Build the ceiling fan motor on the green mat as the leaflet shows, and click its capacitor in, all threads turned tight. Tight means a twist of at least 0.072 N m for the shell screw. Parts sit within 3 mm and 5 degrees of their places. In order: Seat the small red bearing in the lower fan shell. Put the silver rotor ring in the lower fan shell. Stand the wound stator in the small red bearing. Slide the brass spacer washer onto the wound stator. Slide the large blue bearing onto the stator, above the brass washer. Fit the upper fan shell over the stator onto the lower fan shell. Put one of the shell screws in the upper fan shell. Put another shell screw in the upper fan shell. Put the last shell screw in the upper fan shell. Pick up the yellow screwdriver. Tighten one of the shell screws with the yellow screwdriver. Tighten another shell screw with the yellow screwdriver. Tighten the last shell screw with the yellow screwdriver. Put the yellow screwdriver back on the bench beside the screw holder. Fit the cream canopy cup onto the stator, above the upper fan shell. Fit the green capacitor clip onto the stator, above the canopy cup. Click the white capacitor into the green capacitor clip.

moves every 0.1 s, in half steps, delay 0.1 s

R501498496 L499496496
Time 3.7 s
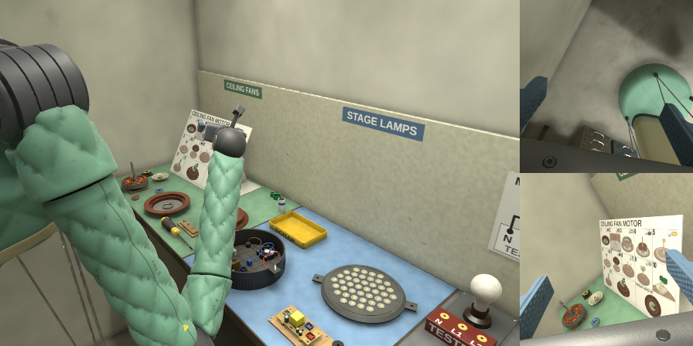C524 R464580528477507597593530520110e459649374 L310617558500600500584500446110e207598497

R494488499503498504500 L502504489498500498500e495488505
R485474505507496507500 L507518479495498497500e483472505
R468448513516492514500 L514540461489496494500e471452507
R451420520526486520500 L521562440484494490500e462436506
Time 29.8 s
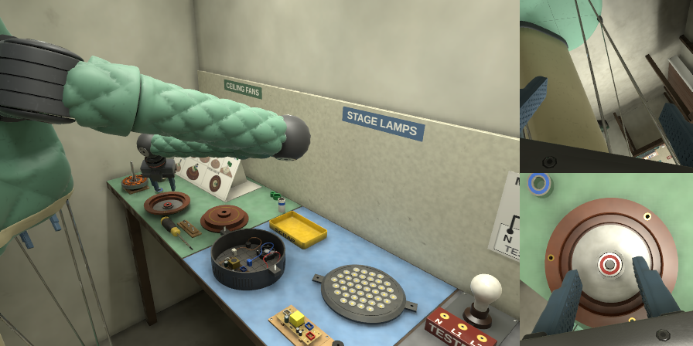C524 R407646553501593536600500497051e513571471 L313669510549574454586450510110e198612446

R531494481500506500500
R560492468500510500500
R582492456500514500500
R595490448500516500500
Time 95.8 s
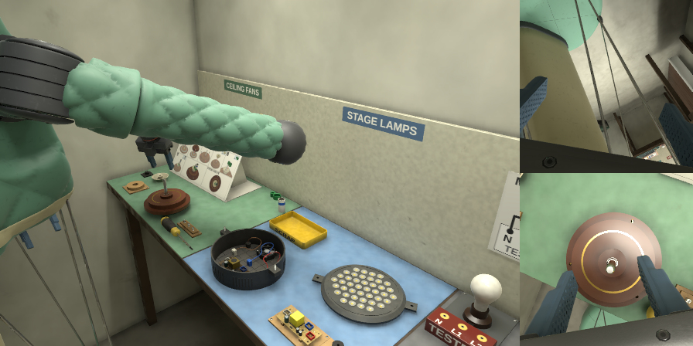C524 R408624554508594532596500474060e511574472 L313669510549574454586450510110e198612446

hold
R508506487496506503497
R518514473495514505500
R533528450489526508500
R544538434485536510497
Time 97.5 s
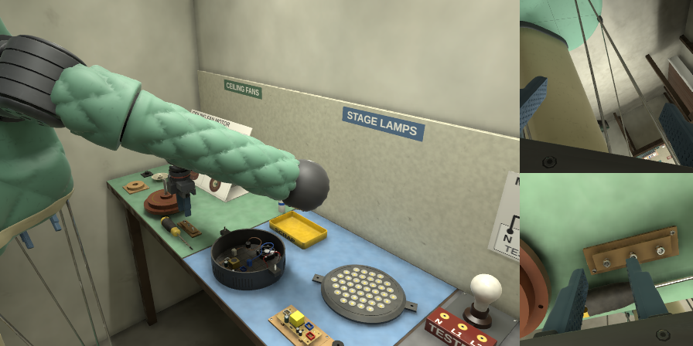C524 R430653521500600500560500420039e520586434 L313669510549574454586450510110e198612446

hold
R500496498502500500497
hold
R500498498500500500497
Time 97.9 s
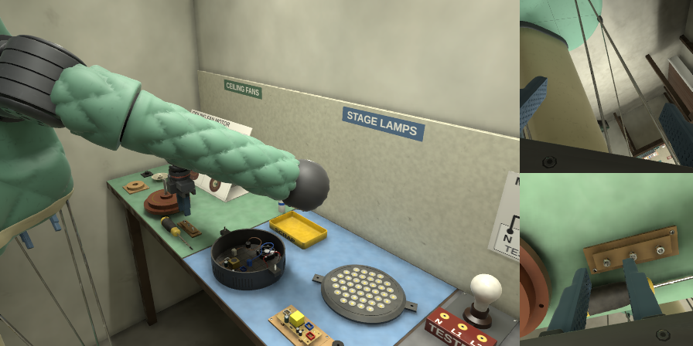C524 R430653521500600500560500420033e520586434 L313669509549574454586450510110e198612446

hold
R500498498500500500497
hold
R500498498500500500497
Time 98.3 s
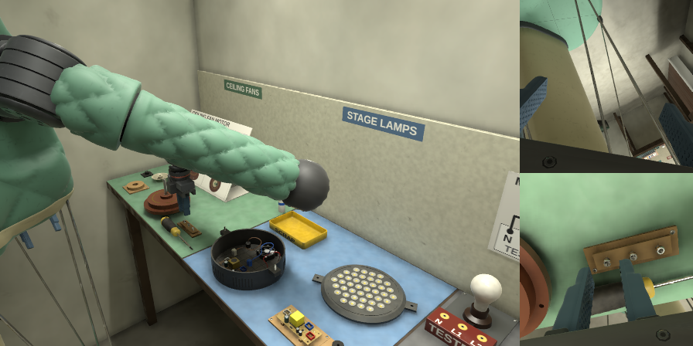C524 R430653521500600500560500420027e520586434 L313669509549574454586450510110e198612446

hold
R500500498500500500497
R500504498
R500512498
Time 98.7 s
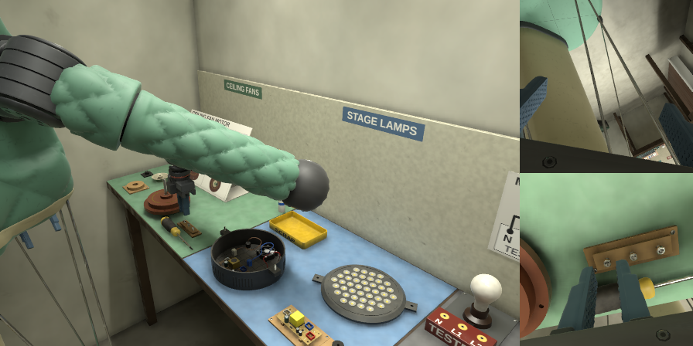C524 R430653521500600500560500420021e520586434 L313669509549574454586450510110e198612446

R502520498
R502524498
R500526498
R500524498
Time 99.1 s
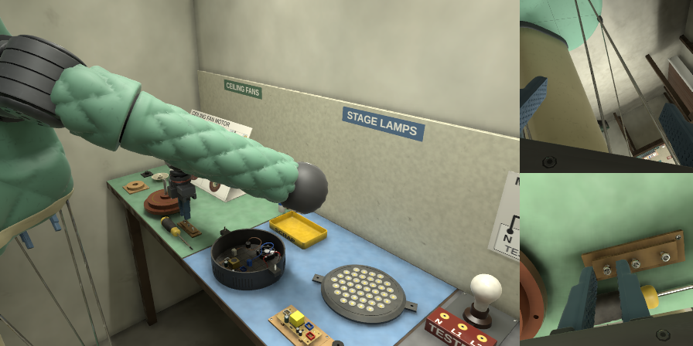C524 R431658522500600500560500420021e519588434 L313669509549574454586450510110e198612446

R500516498
R500506498
hold
hold
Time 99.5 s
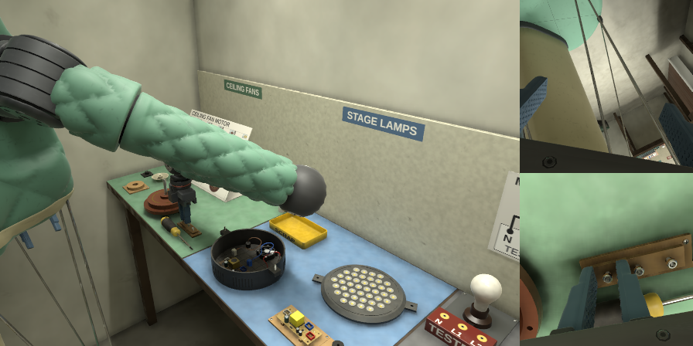C524 R430661522500600500560500420021e518589434 L313669509549574454586450510110e198612446

R502498498500500500497
R502498498500500500496
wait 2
R500498498502500500497
hold
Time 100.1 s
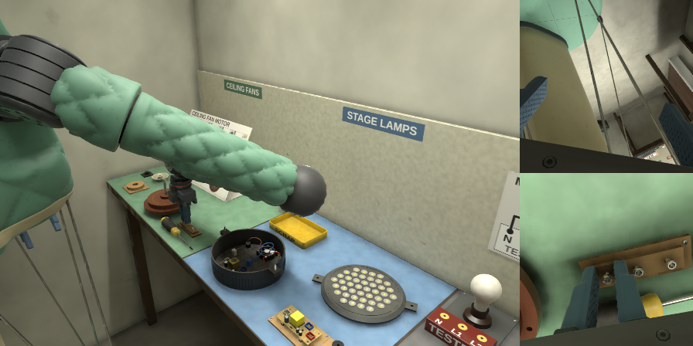C524 R431661522500600500560500420017e518589434 L313669509549574454586450510110e198612446

R500498498500500500497
hold
R500496498500500500497
hold
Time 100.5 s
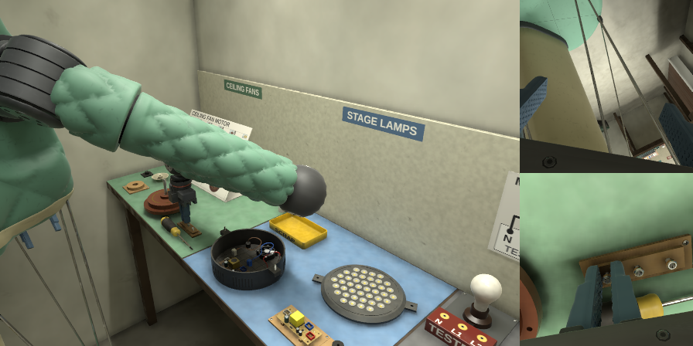C524 R431661522500600500560500420011e518589434 L313669509549574454586450510110e198612446

hold
R500498498
hold
R500498498500500500496
R500498498500500500497
